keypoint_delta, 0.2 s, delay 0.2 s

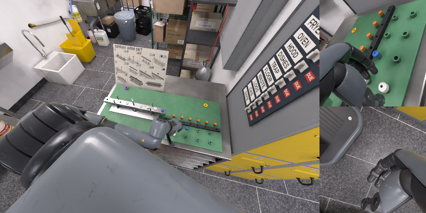R 271 917 -273, -40 62 -67, 31 78 54, 32, tips 17 23 124, 26 71 125, 6 71 124, -15 71 121. L 87 669 246, -1 100 1, -79 -1 -61, 39, tips 16 -19 123, 26 -74 124, 6 -75 124, -13 -40 66. Base. Head 31 57. Camera 1619, 0 84 54, 100 0 0

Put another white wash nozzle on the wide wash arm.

R499500500502503502499496497t500500500i500500499m500499500r500500500 L503501498500500500500500500t500500500i500500500m500500499r500500500 B500500500
